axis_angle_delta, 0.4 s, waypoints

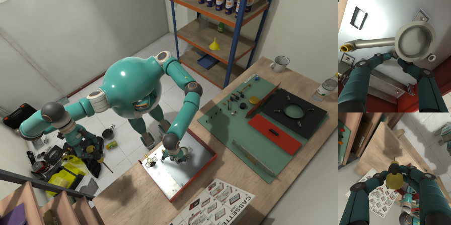R 365 -363 298, 34 -1 -94, -74 61 -28, 22, tips 0 -21 144, 12 17 146, -12 20 146. L 550 -73 54, 1 0 -100, 80 60 1, 42, tips 0 15 146, 12 -15 147, -12 -74 146. Base. Camera 836 -185 972, -50 24 -83, 60 79 -13

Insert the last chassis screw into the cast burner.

right position: 2.0 4.3 -0.3; rotation: -0.02 0.10 0.99 25.7; gripper: 0.8; thumb: 0.0 3.5 -1.9; index: 0.0 -3.1 -1.6; middle: 0.0 -3.3 -1.8
left position: -0.6 1.5 5.3; rotation: -0.69 -0.48 -0.53 1.9; gripper: 4.3; thumb: 0.0 -0.1 0.0; index: 0.0 0.0 0.0; middle: 0.0 0.0 0.0
base: 0.0 0.0 0.0
